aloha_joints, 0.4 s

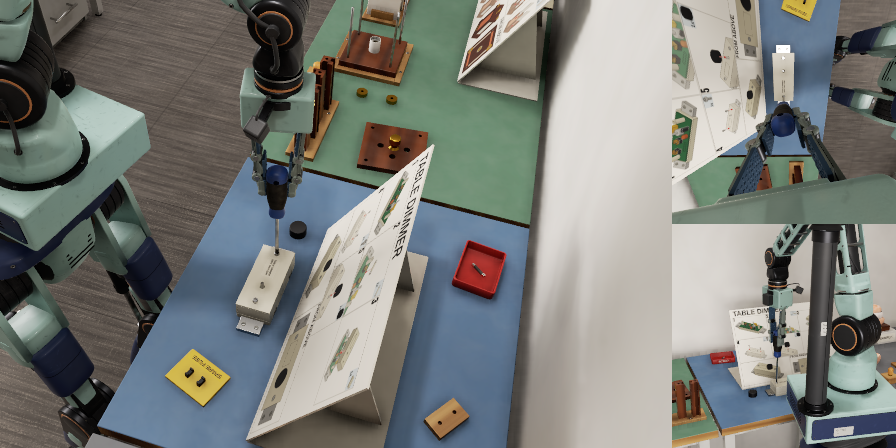R joints -37 9 -16 124 3 48 83, 369 138 1065, 0 -1 -100, -90 -44 1, 31. Torso joints 431. Base. Camera 710 -442 1750, -25 61 -76, 89 46 7
[-0.652, 0.153, -0.282, 2.167, 0.052, 0.834, 1.454, 0.22, 0.431, 0.000, 0.000, 0.000]

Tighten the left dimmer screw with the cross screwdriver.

[-0.733, 0.165, -0.372, 2.167, 0.080, 0.827, 2.331, 0.00, 0.430, 0.000, 0.000, 0.000]
